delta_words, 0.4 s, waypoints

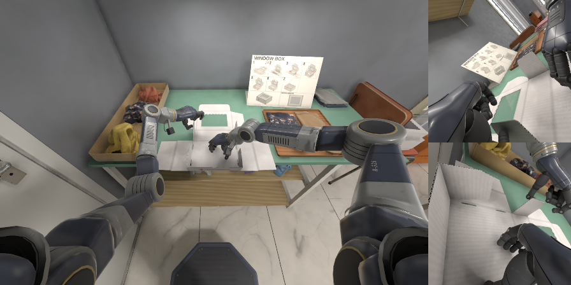R 24 570 429, -1 100 0, -82 0 58, 65, tips 15 7 124, 21 86 125, 4 87 125, -13 88 122, -27 88 110. L -89 509 581, 36 88 32, -79 47 -40, 29, tips 16 -17 107, 16 -78 108, 6 -43 74, -10 -40 66, -22 -39 59. Base. Head 0 49. Camera 585, 0 75 66, 100 0 0

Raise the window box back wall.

R right 2 down 6 tipaway 0 close 1t500501500i500500500m500500501r500500500l500502500 L left 6 down 4 away 2 tipaway 3 cw 5 tipleft 7 open 1t500500500i500500500m500500500r500500499l501500499 B500500500
